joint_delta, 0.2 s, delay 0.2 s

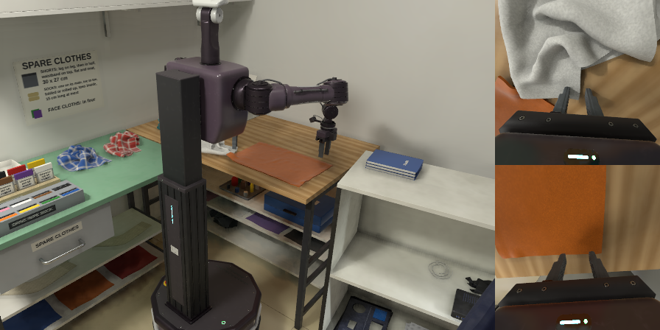R joints 91 34 -109 72 -75 8 39, 555 -235 879, -6 0 -100, 100 1 -6, 44. L joints 82 48 -108 96 -68 -4 82, 451 235 814, -6 -3 -100, 82 57 -6, 29. Torso joints 746. Base. Camera -1022 -1108 1661, 69 58 -43, 66 -76 2

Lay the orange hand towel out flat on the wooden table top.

R500499500499499501500500 L495501503501498514501489 B500500500
